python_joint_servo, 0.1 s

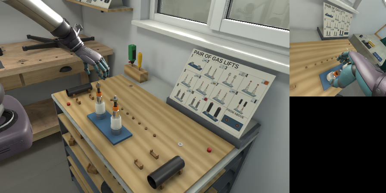R joints 26 12 54 120 120 -51 -61, 471 74 246, 13 12 -98, 64 -77 0, 70, tips 15 6 124, 21 91 125, 4 91 125, -13 91 121, -27 90 109. Torso joints 718. Base. Camera 101 -680 629, 57 64 -52, 77 -64 5
arm.servo_j([0.453, 0.214, 0.939, 2.087, 2.087, -0.898, -1.072])
arm.gripper.move(0.070)
arm.move_thumb(0.015, 0.006, 0.124)
arm.move_index(0.021, 0.091, 0.125)
arm.move_middle(0.004, 0.091, 0.125)
arm.move_ring(-0.013, 0.091, 0.121)
arm.move_little(-0.027, 0.090, 0.109)
torso.move(0.718)
base.move(0.000, 0.000, 0.000)

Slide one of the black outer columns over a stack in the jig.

arm.servo_j([0.200, 0.427, 0.911, 1.946, 1.990, -1.128, -0.872])
arm.gripper.move(0.067)
arm.move_thumb(0.015, 0.009, 0.124)
arm.move_index(0.021, 0.090, 0.125)
arm.move_middle(0.003, 0.091, 0.125)
arm.move_ring(-0.013, 0.087, 0.121)
arm.move_little(-0.027, 0.089, 0.109)
